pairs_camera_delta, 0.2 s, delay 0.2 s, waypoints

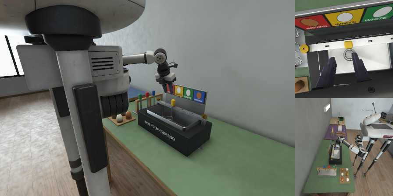R 129 -41 831, 28 78 55, 71 22 -67, 32. Base. Camera 1275, -1 -94 -33

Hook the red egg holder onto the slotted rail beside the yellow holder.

position x=-60 y=-60 z=+85 rotation rx=-5.0 ry=-34.9 rz=-9.2 grip=+5 | base forward=+0 left=+0 turn_left=+0.0
